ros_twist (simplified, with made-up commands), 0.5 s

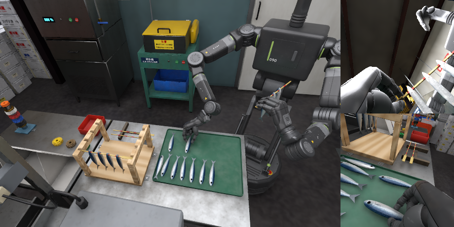R 578 -259 23, 39 15 -91, 36 -93 0, 7, tips 17 31 124, 15 62 125, 7 45 62, -10 43 56, -22 41 51. L 455 22 330, -40 -90 -17, 20 9 -97, 0, tips 16 -39 124, 21 -54 125, 3 -51 125, -13 -48 121, -28 -49 109. Base. Camera 1167 105 876, -57 -46 -68, -58 81 -7

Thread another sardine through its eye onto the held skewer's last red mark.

right_twist: {linear: {x: 0.001, y: 0.001, z: -0.005}, angular: {x: 0.00, y: 0.00, z: 0.00}}
right_gripper: {position: 0.011}
right_thumb: {thumb_x: -0.002, thumb_y: -0.025, thumb_z: 0.006}
right_index: {index_x: -0.003, index_y: 0.023, index_z: 0.007}
right_middle: {middle_x: 0.000, middle_y: 0.000, middle_z: 0.000}
right_ring: {ring_x: 0.000, ring_y: 0.000, ring_z: 0.000}
right_little: {little_x: 0.000, little_y: 0.000, little_z: 0.000}
left_twist: {linear: {x: 0.000, y: 0.000, z: 0.000}, angular: {x: 0.00, y: 0.00, z: 0.00}}
left_gripper: {position: 0.000}
left_thumb: {thumb_x: 0.000, thumb_y: 0.000, thumb_z: 0.000}
left_index: {index_x: 0.000, index_y: 0.000, index_z: 0.000}
left_middle: {middle_x: 0.000, middle_y: -0.003, middle_z: 0.001}
left_ring: {ring_x: 0.000, ring_y: -0.002, ring_z: 0.002}
left_little: {little_x: 0.000, little_y: 0.000, little_z: 0.000}
cmd_vel: {linear: {x: 0.000, y: 0.000}, angular: {z: 0.000}}
